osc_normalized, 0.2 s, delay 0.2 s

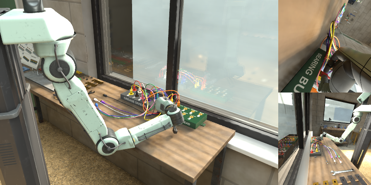R 621 304 62, 67 72 -20, -73 68 -1, 1, tips 22 41 129, 24 68 131, 8 54 75, -14 52 66. Base. Camera 182 -883 742, 19 88 -44, 98 -21 0

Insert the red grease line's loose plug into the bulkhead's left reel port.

[0.000, 0.000, 0.000, 0.000, 0.000, 0.000, 1.00, 0.004, 0.027, -0.019, 0.007, -0.021, -0.020, 0.000, 0.000, 0.000, 0.000, 0.000, 0.000, 0.000, 0.000, 0.000]
